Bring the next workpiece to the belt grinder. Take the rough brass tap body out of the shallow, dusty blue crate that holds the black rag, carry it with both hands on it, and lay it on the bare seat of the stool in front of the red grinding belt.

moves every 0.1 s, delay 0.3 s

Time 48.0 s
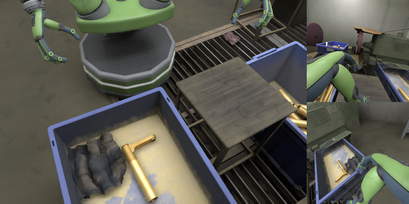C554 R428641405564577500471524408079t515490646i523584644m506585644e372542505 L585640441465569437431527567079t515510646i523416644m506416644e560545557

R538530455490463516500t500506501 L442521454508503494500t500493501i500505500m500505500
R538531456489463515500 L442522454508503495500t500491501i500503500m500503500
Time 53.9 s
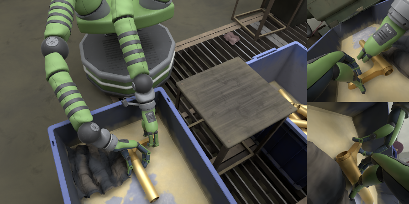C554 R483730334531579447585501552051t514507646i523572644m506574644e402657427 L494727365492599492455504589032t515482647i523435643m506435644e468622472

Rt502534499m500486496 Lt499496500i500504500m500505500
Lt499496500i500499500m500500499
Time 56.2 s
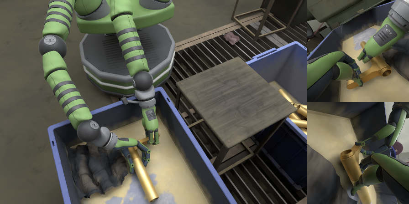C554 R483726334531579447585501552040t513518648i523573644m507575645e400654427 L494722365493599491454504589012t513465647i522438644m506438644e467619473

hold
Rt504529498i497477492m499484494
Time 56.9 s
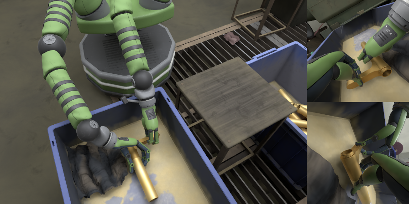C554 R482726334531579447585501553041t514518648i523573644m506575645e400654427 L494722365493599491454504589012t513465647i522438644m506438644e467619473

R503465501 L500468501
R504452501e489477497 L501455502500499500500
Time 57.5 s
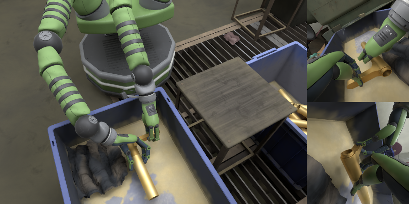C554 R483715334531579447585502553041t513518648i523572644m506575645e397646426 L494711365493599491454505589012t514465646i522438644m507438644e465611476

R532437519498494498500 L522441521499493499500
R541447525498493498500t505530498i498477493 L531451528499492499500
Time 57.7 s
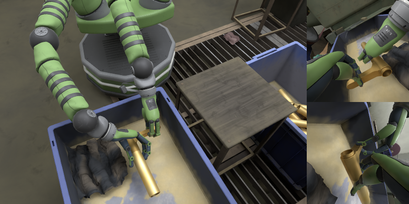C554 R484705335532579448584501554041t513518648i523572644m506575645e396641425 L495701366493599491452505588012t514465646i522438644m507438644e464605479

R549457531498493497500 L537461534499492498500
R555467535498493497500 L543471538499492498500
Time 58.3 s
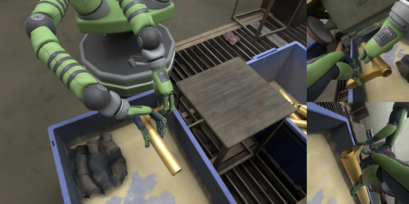C554 R503683346540577450577500564041t514517648i524572644m506575645e401629425 L510679378497599487443509581012t514465646i522438644m507438644e463588488

R561494542498495498500 L552498543500494499500
R561497542498496498500 L553501543500495499500i498522491m499516492
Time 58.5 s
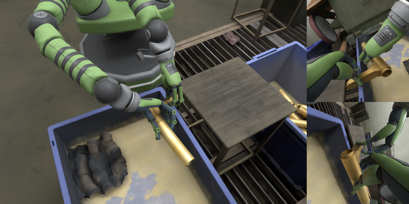C554 R512681352543576451575500566041t514517648i524572644m506575645e404628425 L518677384498599486440510579012t514465646i522438644m507438644e466582491

R561499542498496498500 L553503543500495499500
R561501542498496498500e535505504 L553505543500496499500
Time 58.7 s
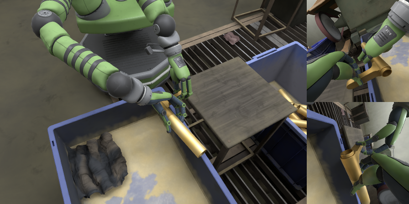C554 R521680358545576452572500569041t514517648i524572644m507575645e409627425 L526676391500599486437511577012t514465646i522438644m507438644e472575492

R561503542498497498500e538505505 L553507543500496499500
R560505542499497498500 L553508543500496499500
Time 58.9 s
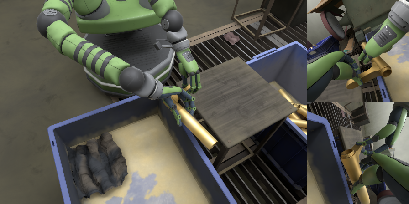C554 R531680364547575453570500571041t514517648i524572644m507575645e414627426 L534677398501599485435512575012t514465646i522438644m506438644e482567493

R560506542499498498500 L553509542
R559509541499498498500 L553512541500497500500
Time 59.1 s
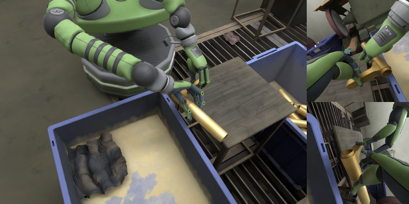C554 R540680371548574454568500573041t514517648i524572644m507575645e420628426 L543678404502599485433512573012t514465646i522438644m506438644e496560495

R557512540499498498500 L552514540500498500500
R551514536 L547516536
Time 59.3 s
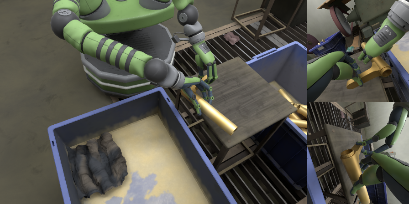C554 R550682377550574455567500574041t514517648i524572644m507575645e426629428 L551679411503599485431513572012t514465646i522438644m506438644e509556498

R544516532 L540518531500499500500
R533516524 L530518524
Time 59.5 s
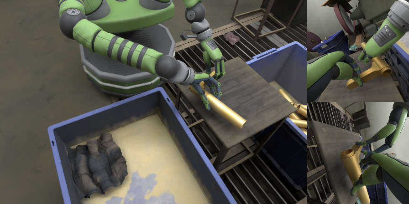C554 R559684384551574456566500576041t514517648i524572644m507575645e433630430 L560681417503599485430513570012t514465646i522438644m506438644e521554500

R523515518 L520517517
R514512511 L512514510
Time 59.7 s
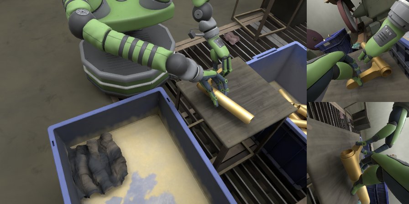C554 R567687390552574456565500576041t515517648i524572644m507575645e440631432 L568684423504599484430514570012t514465646i522438644m506438644e531554502

R508508506 L506511506
R504504503
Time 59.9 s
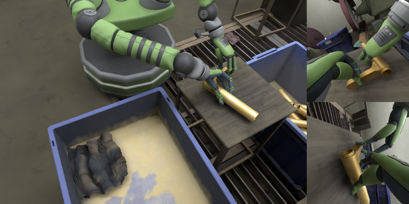C554 R572690393552573456564500577041t514517648i524572644m507575645e443633433 L573687427504599484429514569012t514465646i522438644m506438644e536555502

R501502502499501499500 L499503501
R500501501
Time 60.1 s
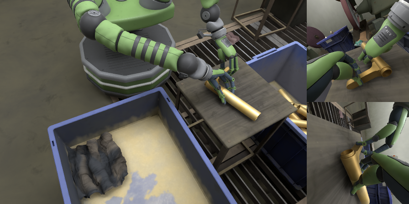C554 R574692395552573456564500577041t515517648i524572644m507575645e445634434 L575689428504599484429514569012t514465646i522438644m506438644e539556501

hold
hold
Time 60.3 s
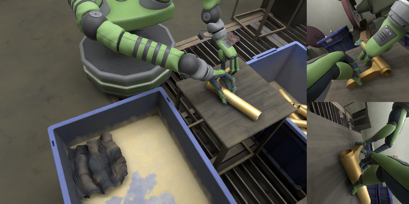C554 R575693395552573456564500577041t514517648i524572644m506575645e445634434 L575690429504599484429514569012t514465646i522438644m506438644e540556501

R500500501t503515500i498488497m500492497 L498501500t503484498i499511496m499508496
R500499501t501500500i500500501m500499500 L498500501t499500500i500501500m500501500
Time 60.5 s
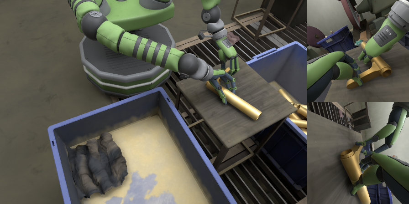C554 R575693395553573456564500577041t514517648i524572644m506575645e445635434 L575690429504599484429514569012t514465646i522438644m506438644e539556501

Rt500499500i500501500m500501500 Lt500501500i500499500m500499500
R499498501t500500501i500502500m500502500 L499499501t500501500i500499500m500499500
R498497501t500500501i500502499m500502499 L499497501t500501501i500498500m500498500
R497494502t500499500i500502500m500503500 L499495501t500502501i500498500m500498500
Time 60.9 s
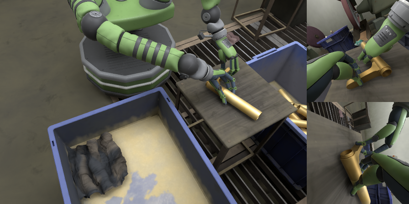C554 R575692395553573456564500576045t514514648i524573645m507575645e445634434 L575690429504599484429514569015t514467646i523437644m506437645e539556501

R495488503t501489498i500508500m500507500 L499489501t501514500i500492499m500492499
R492480505t501483496i499513499m500511499 L499481503t501522499i500488499m500488499
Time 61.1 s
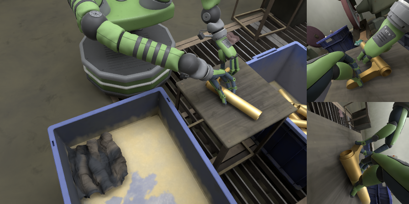C554 R575692395552573456565500576047t514514648i524575644m507577645e445634434 L575690429504599484429514569017t514467646i523435644m506436645e539556501

R486467509t501484497i499510500 L499468506
R479456514t500491498m499504499 L500456509i500496500m500497500
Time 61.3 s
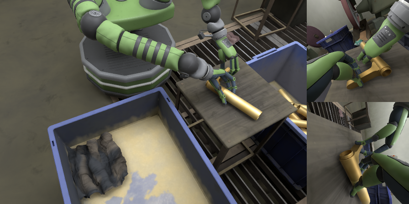C554 R575692396552573456565500576050t514513648i524576644m507579645e444633433 L575689429503599485429513569020t514469647i523434644m506434645e539556502

R470448518t500496499 L501446515i500501500m500502500
R463446520m500499500 L502441520i500503500m500504500
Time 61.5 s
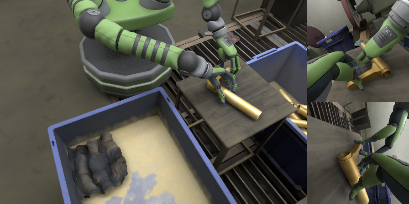C554 R574689396552572455565500576070t515501646i524585644m507586644e441629432 L575686429503599485429513569043t515483647i523425643m506426644e537553505

R458451520e453454496 L503445524t500502500i501504500m500504500
R459458520e455462498 L503453525i501504500
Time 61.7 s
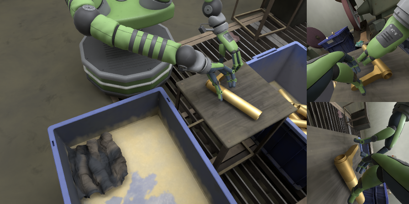C554 R570681399552572455565500576077t515496645i523588644m506588644e436622431 L575679431504599485429513569049t515488646i523423643m506424644e534549511

R466470515 L503466521
R475480511 L503477516
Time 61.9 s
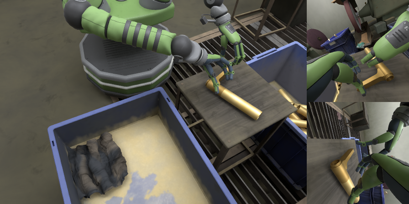C554 R564673402552572455565500576078t515495644i523588644m506588644e428613430 L576670434504599484429514569048t515488646i523425643m506427644e530544519

R486489507 L502487510
hold
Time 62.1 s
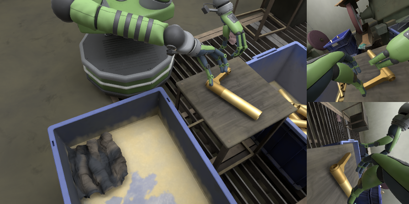C554 R558666405552572455565500576078t515495644i523588644m506587644e422608430 L576663438503599484429513570047t515490646i523428643m506428644e527541525

hold
hold
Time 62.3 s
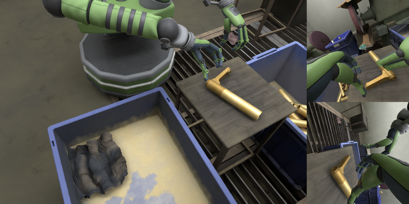C554 R554663406552572455565500576078t515495644i523588644m506587644e418606430 L577659440503599484429513570047t515490646i524428643m506429644e525540527

R499499500 L499499501
hold
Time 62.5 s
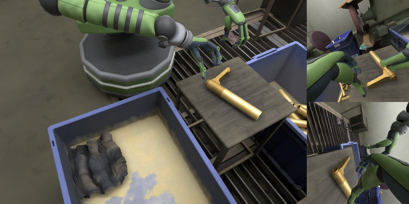C554 R553663407552573455565500576078t515495644i523588644m506587644e418605430 L577658441503599484429513569047t515490646i524428643m506429644e525540528

hold
hold
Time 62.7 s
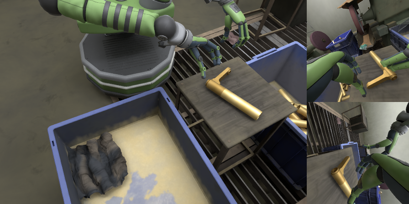C554 R553663407552573455565500576078t515495644i523588644m506587644e418605430 L577658441503599485429513569047t515490646i524428643m506429644e524540528

hold
hold
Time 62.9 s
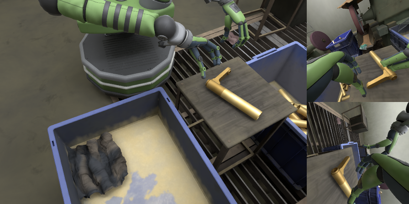C554 R553663407552573455565500576078t515495644i523588644m506587644e418605430 L577658441503599485429513570047t515490646i524428643m506429644e524540528

hold
hold
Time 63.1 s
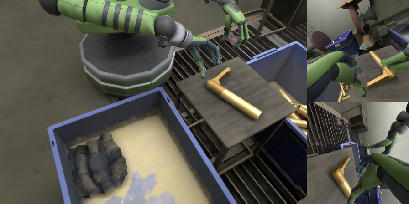C554 R553663407552573455565500576078t515495644i523588644m506587644e418605430 L577658441503599485429513570047t515490646i524428643m506429644e524540528

hold
hold
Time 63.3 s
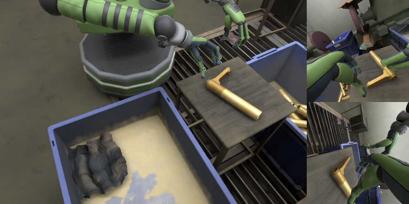C554 R553663407552573455565500576078t515495644i523588644m506587644e418605430 L577658441503599485429513570047t515490646i524428643m506429644e524540528

done
